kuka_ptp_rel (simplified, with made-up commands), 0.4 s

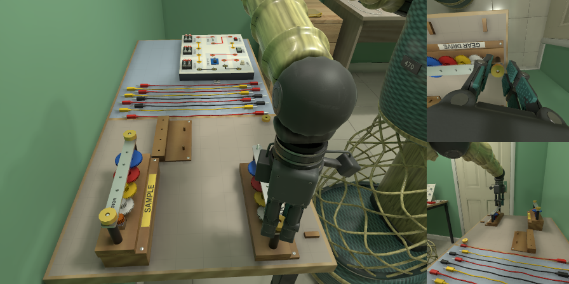R joints 102 -5 80 81 -76 -80 -69, 660 331 104, 0 1 -100, 45 89 0, 31. Torso joints 552. Camera 817 577 499, -14 -75 -65, -98 18 1

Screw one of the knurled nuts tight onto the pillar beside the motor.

PTP_REL {A1 -2.21, A2 0.37, A3 2.67, A4 0.08, A5 -2.90, A6 -2.35, A7 -43.70}
